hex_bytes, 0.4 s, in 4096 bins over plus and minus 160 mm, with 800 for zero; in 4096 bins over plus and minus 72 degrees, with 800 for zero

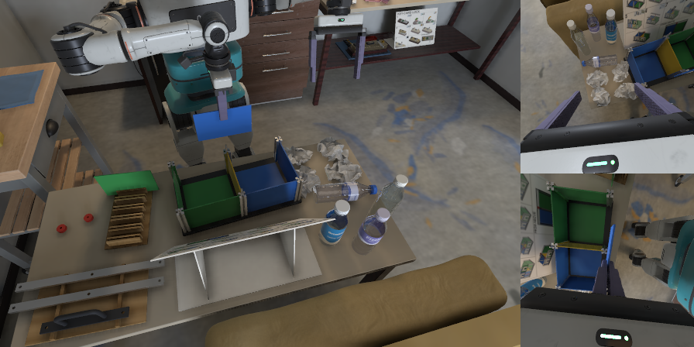R -109 579 682, -1 100 0, -28 0 96, 3. L 234 507 781, 6 90 -43, -99 0 -13, 128. Base. Camera 1616, 1 79 62, 100 -1 0

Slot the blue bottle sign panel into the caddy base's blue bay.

4377AB8488048057CFFFF800800800800800800000800800800
